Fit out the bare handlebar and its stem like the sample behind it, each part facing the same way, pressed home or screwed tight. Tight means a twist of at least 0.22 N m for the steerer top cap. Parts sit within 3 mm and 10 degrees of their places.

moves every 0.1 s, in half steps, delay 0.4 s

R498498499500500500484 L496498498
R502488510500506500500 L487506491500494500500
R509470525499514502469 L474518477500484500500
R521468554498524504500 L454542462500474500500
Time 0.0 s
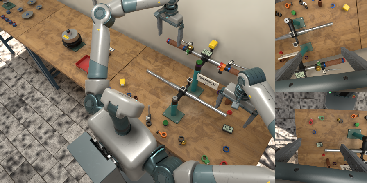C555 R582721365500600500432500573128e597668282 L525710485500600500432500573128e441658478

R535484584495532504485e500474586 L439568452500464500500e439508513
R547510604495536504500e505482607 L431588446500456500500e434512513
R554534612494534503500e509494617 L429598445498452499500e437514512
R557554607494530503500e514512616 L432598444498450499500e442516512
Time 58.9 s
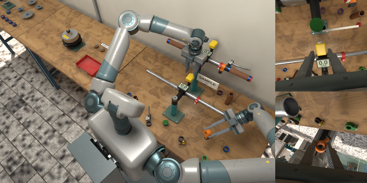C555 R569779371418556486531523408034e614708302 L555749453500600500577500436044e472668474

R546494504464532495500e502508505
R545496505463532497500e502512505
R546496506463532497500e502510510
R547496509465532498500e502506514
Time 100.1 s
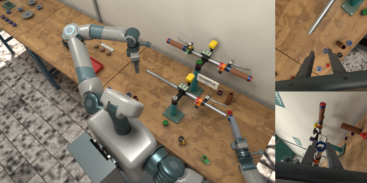C555 R602775392490482598516597520031e600743254 L475757474500600500509500400044e391693491

R486498509
hold
hold
hold
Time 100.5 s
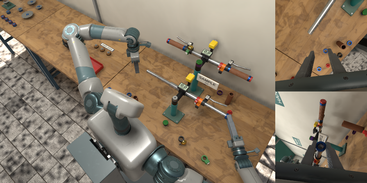C555 R599775394491482598516597520031e601744256 L475757474500600500509500400044e391693491

hold
R477498517
R456498536
R436498553
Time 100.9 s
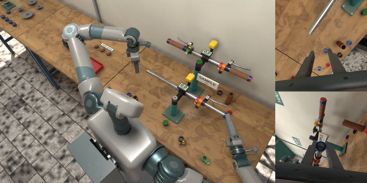C555 R598775395491482598516597520031e601744256 L475757474500600500509500400044e391693491

R429498558
R426498560e513540552
R426498559
R434500553
R445498546
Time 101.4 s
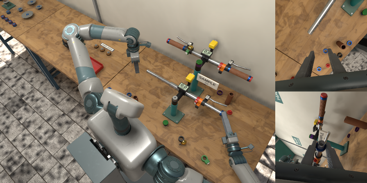C555 R591775401491481598516597520031e602749261 L475757474500600500509500400044e391693491

R457498534
R467498524
R482498513
hold
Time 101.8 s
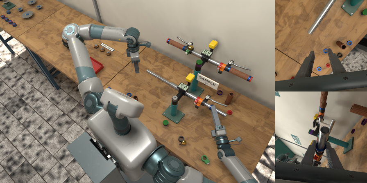C555 R579775411491481598516597520031e604756270 L475757474500600500509500400044e391693491

hold
hold
hold
R495496502
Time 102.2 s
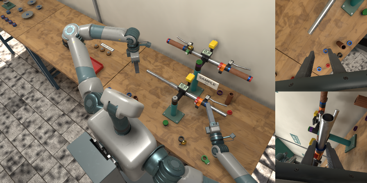C555 R576775415491482598516597520031e604758273 L475757474500600500509500400044e391693491

R496496498501498498511
hold
hold
R501498498
R501500494
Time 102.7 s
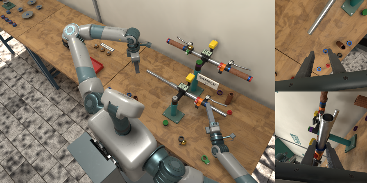C555 R576775415491482598516597520031e604758272 L475757474500600500509500400044e391693490

R503504472
R505508448500500500521
R504514428
R503520425500500500533e487472448
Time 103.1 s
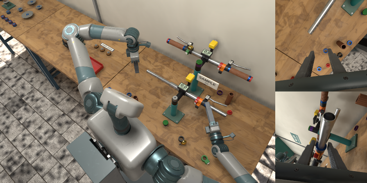C555 R575775415490481598517596520042e604758273 L474757474500600500509500400044e391693491

R505526446501496498500
R508526477502492496500
R508516502506482489500
R506502514509474482500
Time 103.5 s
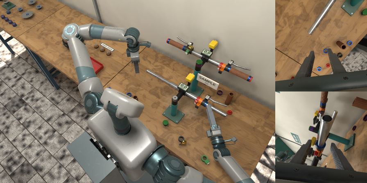C555 R576777407490482598517597520078e602755264 L475757474500600500509500400044e391693491

R506486519513468475500
R504482518513468471500
R504478518516470465500
R502478517516474461500
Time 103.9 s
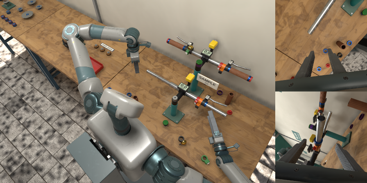C555 R578781403483480597519595523095e603753265 L475757474500600500509500400044e391693491

R502480517515478458500
R505482516513482457500e522468545
R505482516512484455500e519468541
R504484513509484453500e517464536
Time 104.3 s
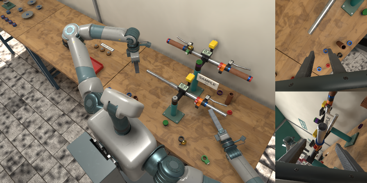C555 R579778406462476590530588536095e607749274 L475757474500600500509500400044e391693491

R504486513507486452500e516460531
R502490513504486453500
R505490512503486452500
R503492511502486454500
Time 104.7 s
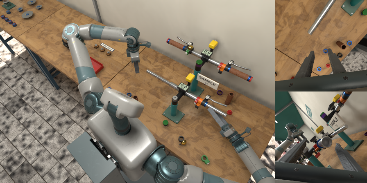C555 R580775409447481583547575547095e610744280 L475757474500600500509500400044e391693490

R505490512500484453500
R506484514503484452500
R507478517503484452500
R509474521505484451500
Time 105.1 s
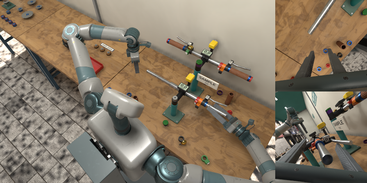C555 R580774411436496577561558553095e612736285 L475757474500600500509500400044e391693490

R512468524508482450500
R514462530509478444500
R516456533508474441500e505414559
R518450539510470438500
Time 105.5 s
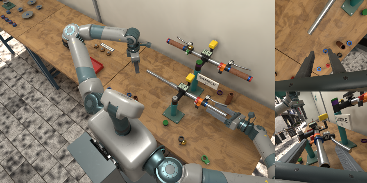C555 R580777410430516570568546558095e614728288 L475756474500600500509500400044e391693490

R493496505501502503500 L493502505 B500500500
hold
R495496504
R502500505511496497500
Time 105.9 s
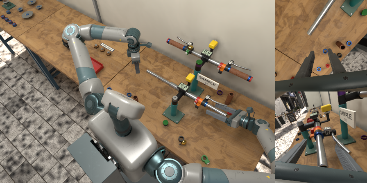C555 R581779409428533561569537562093e614718294 L476756473500600501508501400044e391693490

hold
R501498507
R499496506
R498496504
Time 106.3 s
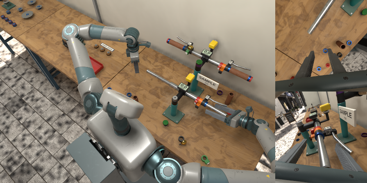C555 R580779409429530564570542558094e614722291 L474756474500600500509500400044e391693491

R497496501
R496496500
R488490489502494496500
R479484475503494495500
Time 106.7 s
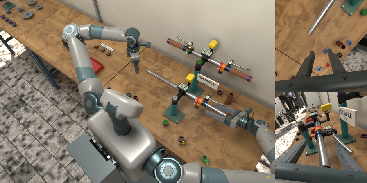C555 R580779409429530564570540559094e614722290 L475757474500600500509500400044e391693491

R476474472504490488500
R483468473502488483500
R492464485501486480500
R503460495502486479500
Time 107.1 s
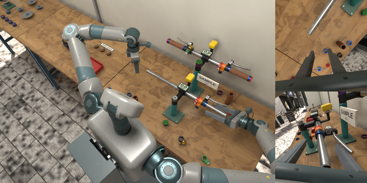C555 R579779408429530563570539560095e614722289 L475757474500600500509500400044e391693490

R508462506502484479500
R512466515502484479500
R515476524502486479500
R516484529502486479500
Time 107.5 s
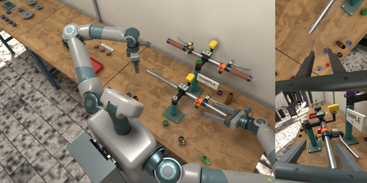C555 R577774404428536559569531565095e613716287 L475757474500600500509500400044e391693490

R515496532502486479500
R514508534502486479500
R506524539501490485500e503496563
R497536544e502504560
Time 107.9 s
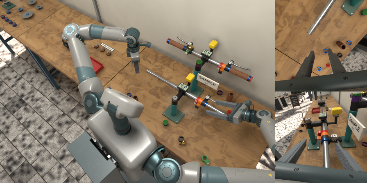C555 R579769407428544553566522572095e614710293 L475757474500600500508500400044e391693490

R484538539
R475532530501500498500
R471524521
R471518516
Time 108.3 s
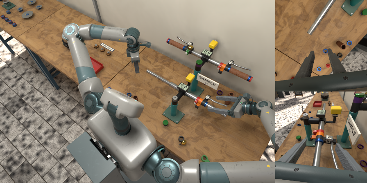C555 R581771414429552548563514577095e614709303 L475757474500600500508500400044e391693490

R475516514
R477514513
R484508510
hold
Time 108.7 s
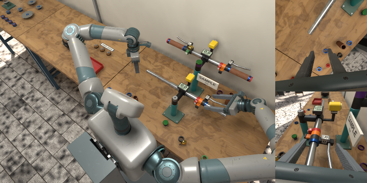C555 R577777419430552548562513577095e614710308 L475757474500600500508500400044e391693490

R496500500
R497498496500500500460
R499498497500500500460
R498498495500500500460
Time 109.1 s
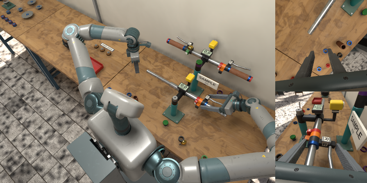C555 R574779422430552548563513577095e614712310 L475757474500600500508500400044e391693490

R498498495500500500490
R498498495500500500490
R498498495500500500490
hold
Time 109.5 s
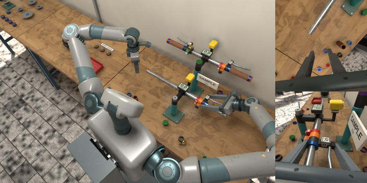C555 R574779422430552549563513577085e614712310 L475757474500600500508500400044e391693490

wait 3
R506498489
R511498483
R519498476
R526498473
R526498473
hold
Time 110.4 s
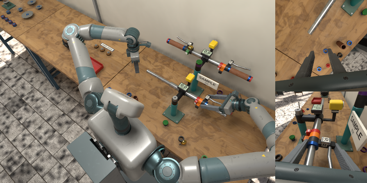C555 R574779422430552549563513577084e614712310 L475757474500600500509500400044e391693490

hold
hold
hold
hold
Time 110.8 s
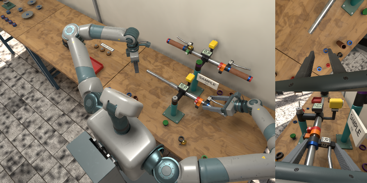C555 R578779419430552549564513576085e614712306 L475756474500600500508500400044e392693490

R492494503507500495500
R488492510512500490500
R485492512516500486500
R482490513515500488500
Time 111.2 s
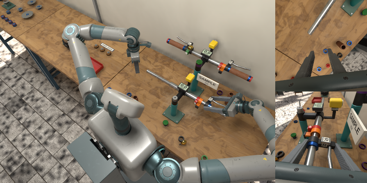C555 R578779419430552549563513577084e615712307 L475757474500600500508500400044e391693490

R481492515514500491500e500498504
R478494516 L499498497
R476496517
R473496517
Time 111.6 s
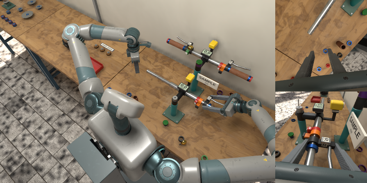C555 R576778421434553553564503577084e615712305 L475757474500600500508500400044e391693490

R467496524
R461496527
R461496527
hold
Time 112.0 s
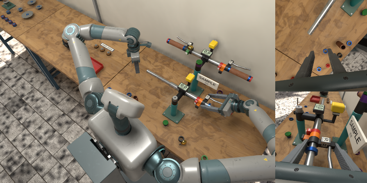C555 R574778422435553554563499577084e614711307 L476756473500600500508500400044e392693490

hold
R477496513
R489496503
R497496496
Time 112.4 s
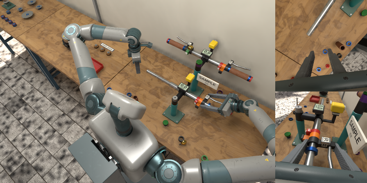C555 R574778422435553555564499577084e614710307 L476756473500600501508501400044e391694490

R502496492
R501496494
hold
R500496496
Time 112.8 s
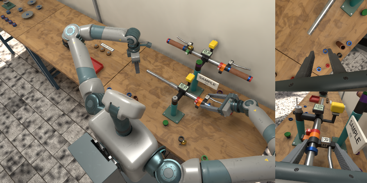C555 R574778422435553555564499577084e614711306 L475757474500600500509500400044e390694490

hold
hold
hold
R502496492502498501510
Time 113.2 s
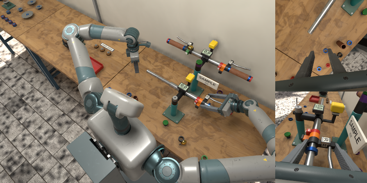C555 R574778422435553555564499577084e614712306 L474757474500600500509500400044e391693490

R502496492502498501507
hold
hold
R509492491500498500500
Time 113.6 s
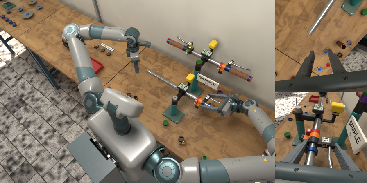C555 R574778422436553555564499577086e614712305 L475757474500600500509500400044e391693490

R525478479
R541464465500500500500e496480469
R551456454500502500497e495478454
R563446454500510500477e493476449
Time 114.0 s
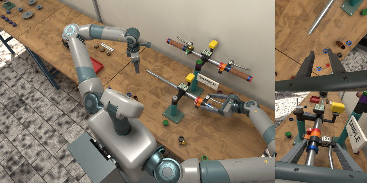C555 R575778421435553555564499577091e615712304 L475757474500600500508500400044e391693490

R579436460501520498500e489472438
R600436487499532497485
R612454523497538496500
R613488557496540495500
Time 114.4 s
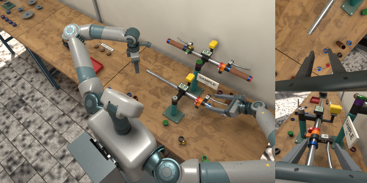C555 R583771415436553556565499576068e614709297 L475757474500600500508500400044e391693490

R608526579490540493500e504488565
R595560586486538493500e506492589
R582582581482536491500e504494601
R565592570481532490500
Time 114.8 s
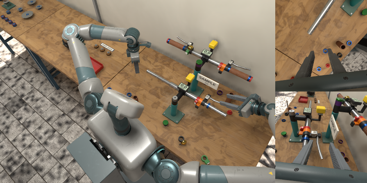C555 R601763417449554567579498562053e613704293 L475756474500600500508500400044e391693490

R548590555481526490500
R529578540484518492500
R514560525488512494500e499516554
R505540516493508496500e500518534
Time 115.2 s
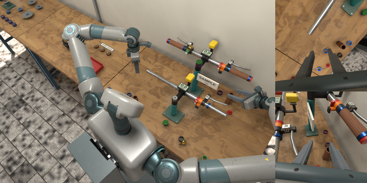C555 R616775431466563570590500544053e613703308 L475757474500600500508500400044e391693490

R501520507e500510518
Re501508512
hold
hold
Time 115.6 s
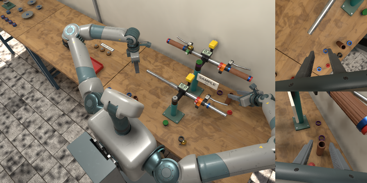C555 R620787437474570567593500536053e613705317 L475757474500600500508500400044e391693490

hold
R497522505498500499500
R494544511498502499500
R494556515
R494552515
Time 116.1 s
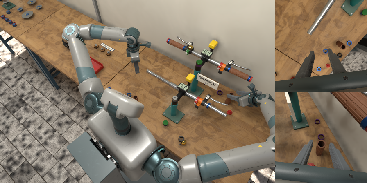C555 R620788437475570567594500535053e613705318 L475757474500600500508500400044e391693490

R494540512
R494528508
hold
hold
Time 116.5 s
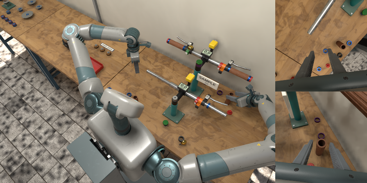C555 R620795439476571566594500535053e613710322 L475757474500600500508500400044e391693490

R498500499
R499500497500500500460
R499498497500500500460
R499498497500500500460
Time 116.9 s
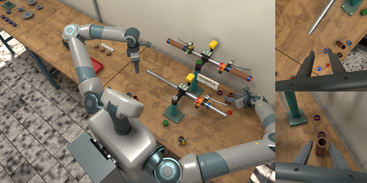C555 R619800441476571567594500535053e613713323 L475757474500600500508500400044e391693490

R499498497500500500490
R499498497500500500490
R498498499500500500490
hold
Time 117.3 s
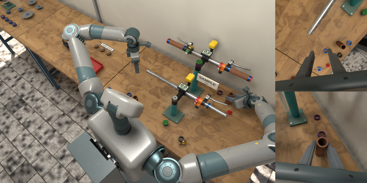C555 R619800441476571567594500535031e613713323 L475757474500600500508500400044e391693490

hold
hold
R499498497
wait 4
R500498496
hold
hold
hold
R499476497
R499456497502502501500
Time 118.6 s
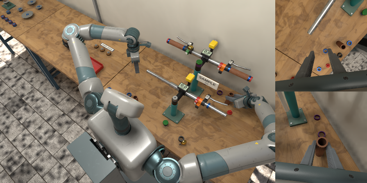C555 R619800441476571566594500535031e613713323 L475757474500600500508500400044e391693490

R500434496504504509500
R504430488509508518500
R511432479513512527500
R517440468516514533500
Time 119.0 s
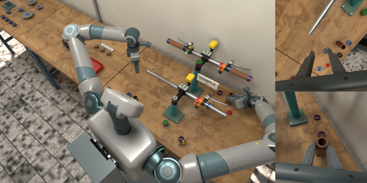C555 R619797441476570567594500534031e613711323 L475757474500600500508500400044e391693490

R523450456518516539500
R526456450520516540500
R526462446519516541500e504550432
R525466443517516541500
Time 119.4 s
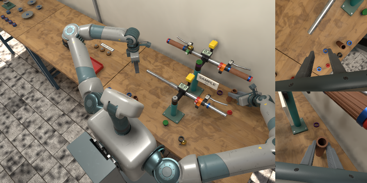C555 R621786438471563572595511529031e614711315 L475757474500600500508500400044e391693490

R524470441517514541500
R523474440516514542500
R522478437514514541500
R520480436514514541500
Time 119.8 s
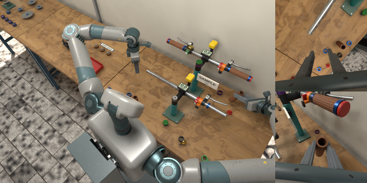C555 R625780430465547581593531522031e615719302 L475756474500600500508500400044e391693490

R519482433514514541500
R518484431514514543500
R517484428514514543500
R516486427512514542500
